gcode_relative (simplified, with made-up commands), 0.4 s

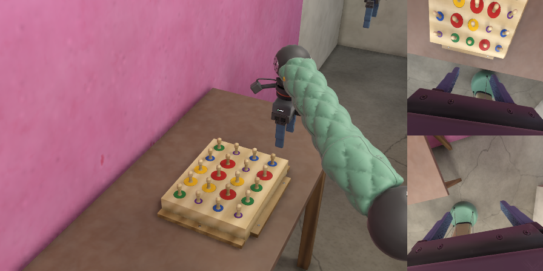R 635 -275 317, 0 0 -100, 14 -99 0, 110. L 592 431 231, 0 0 -100, 14 -99 0, 70. Camera 158 1380 942, 49 -66 -57, -81 -59 -1

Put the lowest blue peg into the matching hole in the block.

M2
